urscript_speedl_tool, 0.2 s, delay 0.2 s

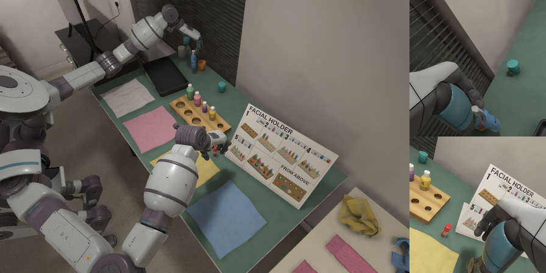R 30 869 573, 0 100 0, 80 0 59, 48, tips 21 24 153, 30 92 154, 6 92 155. L -77 872 1309, 0 100 0, -100 0 -2, 9, tips 22 -43 153, 30 -69 154, 6 -74 155. Base. Camera 1054, -1 80 60, 100 1 0

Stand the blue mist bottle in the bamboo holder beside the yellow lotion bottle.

speedl(in_tool([0.000, 0.000, 0.000, 0.00, 0.00, 0.00]), a=5) # right
rq_move(152) # right
set_thumb([0.000, 0.000, 0.000]) # right
set_index([0.000, 0.000, 0.000]) # right
set_middle([0.000, 0.000, 0.000]) # right
speedl(in_tool([0.195, -0.121, -0.009, 0.01, 0.02, 0.49]), a=5) # left
rq_move(255) # left
set_thumb([0.000, 0.000, 0.000]) # left
set_index([0.000, 0.000, 0.000]) # left
set_middle([0.000, 0.000, 0.000]) # left
set_base([0.000, 0.000, 0.00])
